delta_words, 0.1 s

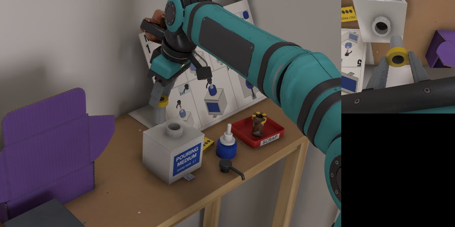R 7 633 1047, -23 96 13, -50 0 -86, 37. Camera 1639, 3 54 84, 100 -5 0

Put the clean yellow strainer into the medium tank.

R right 36 down 10 away 9 tipaway 1 cw 16 tipleft 1 close 10
